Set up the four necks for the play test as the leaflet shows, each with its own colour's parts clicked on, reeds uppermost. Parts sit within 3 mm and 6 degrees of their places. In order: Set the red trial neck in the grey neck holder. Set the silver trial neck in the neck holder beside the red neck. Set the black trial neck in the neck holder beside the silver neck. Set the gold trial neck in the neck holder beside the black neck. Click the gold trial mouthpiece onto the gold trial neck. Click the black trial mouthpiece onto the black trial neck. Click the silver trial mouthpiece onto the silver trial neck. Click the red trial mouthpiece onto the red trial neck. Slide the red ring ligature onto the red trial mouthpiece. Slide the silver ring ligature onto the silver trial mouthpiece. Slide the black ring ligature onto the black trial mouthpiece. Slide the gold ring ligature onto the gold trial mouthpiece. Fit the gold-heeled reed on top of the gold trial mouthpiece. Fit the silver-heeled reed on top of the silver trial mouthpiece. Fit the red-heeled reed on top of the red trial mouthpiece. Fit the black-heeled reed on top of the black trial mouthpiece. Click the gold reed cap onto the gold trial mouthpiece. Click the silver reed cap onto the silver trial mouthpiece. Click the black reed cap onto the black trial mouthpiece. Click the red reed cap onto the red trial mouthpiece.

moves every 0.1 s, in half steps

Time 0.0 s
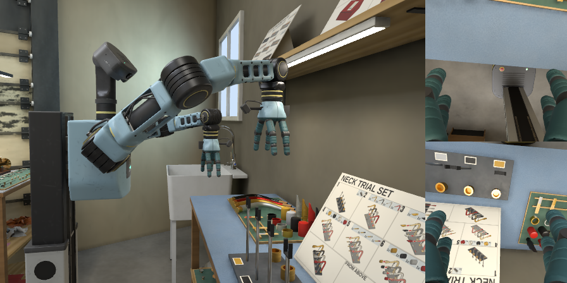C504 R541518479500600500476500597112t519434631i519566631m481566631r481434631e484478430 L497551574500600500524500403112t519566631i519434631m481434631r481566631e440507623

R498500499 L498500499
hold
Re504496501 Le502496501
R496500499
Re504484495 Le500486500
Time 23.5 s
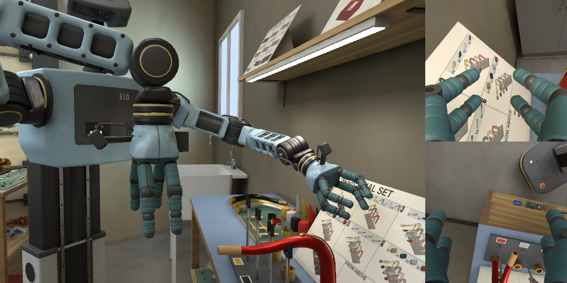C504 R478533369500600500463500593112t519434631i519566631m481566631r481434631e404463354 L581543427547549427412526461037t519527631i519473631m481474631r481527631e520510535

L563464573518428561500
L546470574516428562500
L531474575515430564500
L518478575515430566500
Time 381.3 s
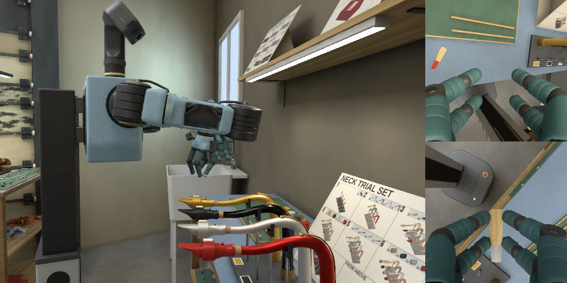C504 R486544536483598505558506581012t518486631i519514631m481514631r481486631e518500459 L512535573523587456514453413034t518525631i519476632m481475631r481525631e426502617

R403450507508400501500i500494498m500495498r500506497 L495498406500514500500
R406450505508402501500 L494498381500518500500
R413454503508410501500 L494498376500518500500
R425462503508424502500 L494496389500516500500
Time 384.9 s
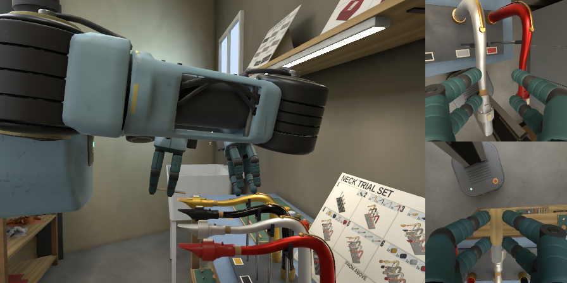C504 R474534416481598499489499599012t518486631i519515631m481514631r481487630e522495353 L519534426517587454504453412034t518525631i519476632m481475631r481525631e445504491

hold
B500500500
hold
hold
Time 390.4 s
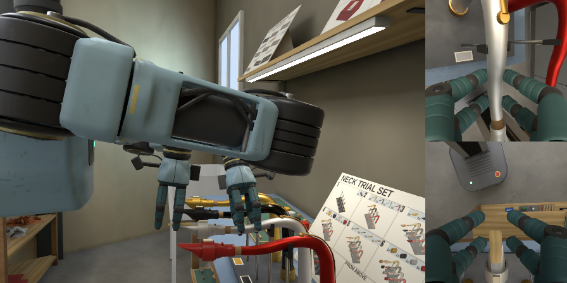C504 R474551417487599497488502599024t518480631i519520631m481520631r481480631e521503353 L520556423516587454504453412013t518514631i519485631m481486631r481513630e446512487

R430496477e489500520
R463496471500500500500
R495498471
R515500473
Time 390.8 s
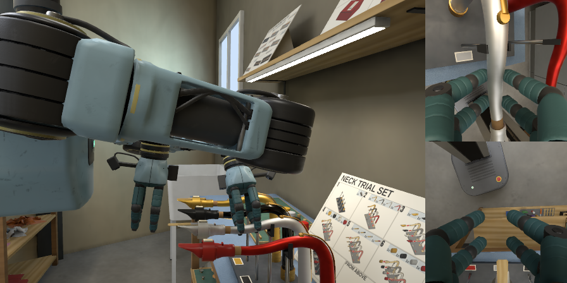C504 R465551413487599497488502599024t518479631i519520631m481521631r481480631e520503355 L520556423516587454503453412013t518514631i519485631m481486631r481513630e446512487

R528500484
R534500492
R534500498
R533500502
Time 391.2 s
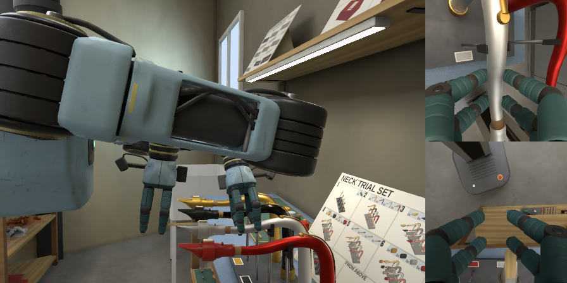C504 R471551411487599496488502599025t518479631i519520631m481521631r481480631e522503351 L520556423516587454504453412013t518514631i519485631m481486631r481513630e446512487

R528500503
R525500502 L497500497
R521500500 L494500498
R515500499 L492500498
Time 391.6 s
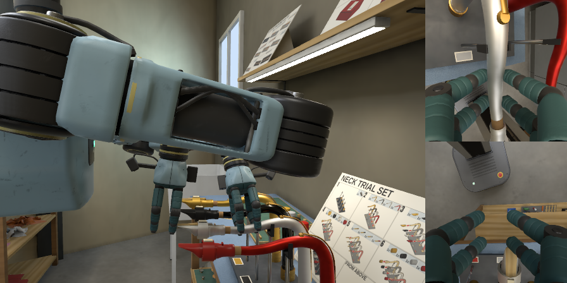C504 R476551412486599496488502599025t518479631i519520631m481521631r481480631e523502349 L520556423516587454503453412013t518514631i519485631m481486631r481513630e445513487

R509500499
Rm500499500
hold
hold
R489500496 L497498497t500485493i500521490m500522489r500481491
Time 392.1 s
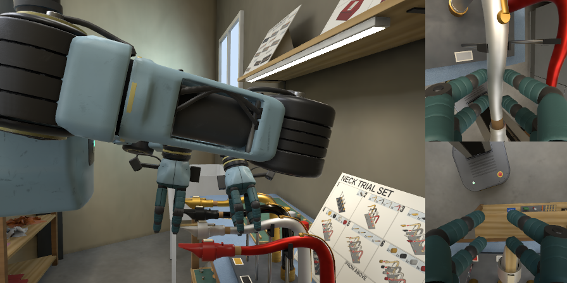C504 R477551412486599496487502599025t518479631i519520631m481520631r481480631e523502348 L520557423516587454503453412013t518514631i519485631m481486631r481513630e445513488

R480500496m500500501 L501498498t500495498i500508497m500508497r500493497
R478500495 Lt500501500i500499500m500499500r500501500
R482498496 L498496499t500503500i500497500m500497500r500503500
R478492495 L496482505t500505500i500495500m500495500r500505500
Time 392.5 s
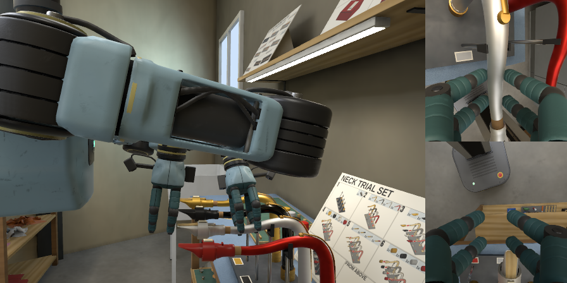C504 R474551411487599496487502599025t518479631i519520631m481520632r481480631e522503350 L520556423516587454504453412017t518516631i519483631m481484631r481515631e445512487

R470486495 L494464513t500508500i500492500m500492500r500508500
R466474493 L492438518i500494500
R468468494 L490420518t500504500i500497500m500496500
R478474495 L492416512
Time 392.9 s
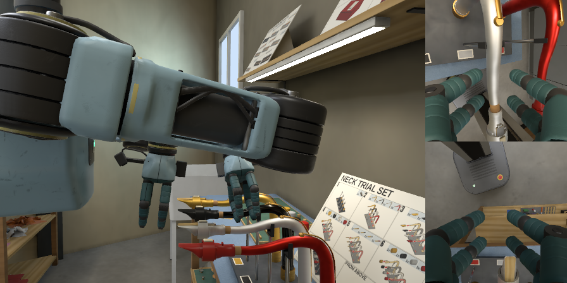C504 R470549411487599496488502599025t518479631i519520631m481520632r481480631e522502352 L519550425516587454504453412030t518523631i519477631m481477631r481522631e444509489

R489486496 L496424505
L498450499500500500500
R499498497 L501474498
hold
